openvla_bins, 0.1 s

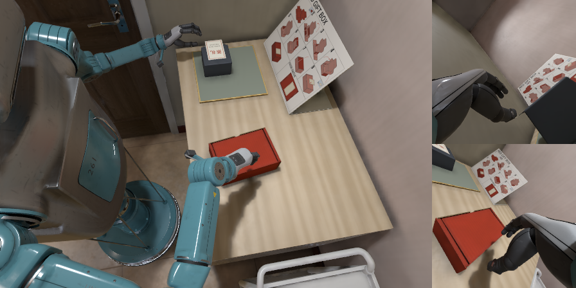R 69 74 776, 7 40 91, 80 -57 19, 69, tips 15 4 124, 21 86 125, 4 90 125. L -83 -452 1082, 92 -1 40, -35 47 81, 39, tips 15 -20 125, 21 -74 125, 4 -73 126. Base. Camera 1704, 1 -45 -89

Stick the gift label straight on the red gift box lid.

128 128 128 128 128 128 128 128 132 128 128 126 128 128 125 128 132 129 132 128 128 128 92 128 124 127 128 130 127 128 129 127 128 128 128
